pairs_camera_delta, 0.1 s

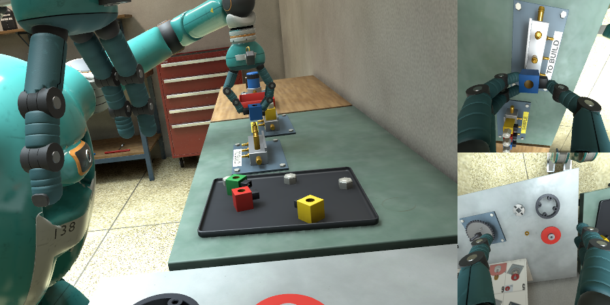R -102 -6 327, 13 95 30, 17 -32 93, 126, tips 0 -75 146, 12 74 147, -12 74 147. L 54 -113 984, 14 94 30, -99 15 -2, 38, tips 0 28 145, 12 -28 146, -12 -28 146. Base. Camera 317, -13 -95 -30

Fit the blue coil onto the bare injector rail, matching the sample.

R: position x=+0 y=+0 z=+0 rotation rx=+0.0 ry=+0.0 rz=+0.0 | L: position x=-2 y=-4 z=+16 rotation rx=+0.5 ry=+3.8 rz=+1.5 grip=-15 thumb thumb_x=+0 thumb_y=-19 thumb_z=-6 index index_x=+0 index_y=+16 index_z=-5 middle middle_x=+0 middle_y=+15 middle_z=-4 | base forward=+0 left=+0 turn_left=+0.0
